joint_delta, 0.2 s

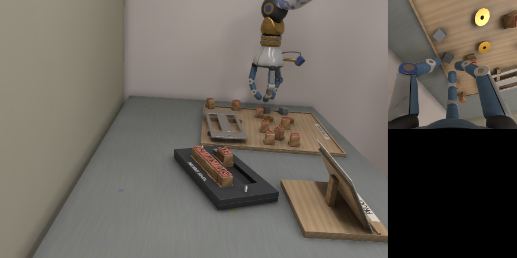R joints 50 47 9 76 -7 58 -79, 463 -390 61, 0 1 -100, 77 63 1, 25, tips 0 -34 147, 12 7 146, -12 7 146. Torso joints 541. Base. Camera 694 803 347, -2 -95 -32, -100 0 6

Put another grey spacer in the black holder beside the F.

R500507499508499485500499t500500500i501500500m499500500 B500500500
